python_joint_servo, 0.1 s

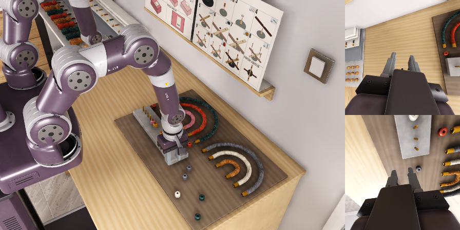R joints 5 37 32 97 1 13 -97, 415 -220 83, 1 0 -100, 100 0 1, 31. L joints 15 20 34 117 0 -35 -34, 483 299 202, 67 18 -72, -18 -90 -39, 36. Torso joints 768. Base. Camera 36 -864 973, 37 64 -67, 86 -51 0
right.servo_j([0.090, 0.644, 0.565, 1.699, 0.023, 0.222, -1.685])
right.gripper.move(0.031)
left.servo_j([0.257, 0.353, 0.592, 2.043, -0.002, -0.618, -0.599])
left.gripper.move(0.036)
torso.move(0.768)
base.move(0.000, 0.000, 0.000)

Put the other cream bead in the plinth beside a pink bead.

right.servo_j([0.223, 0.651, 0.589, 1.715, -0.005, 0.176, -1.790])
left.servo_j([0.256, 0.352, 0.591, 2.044, 0.000, -0.618, -0.600])
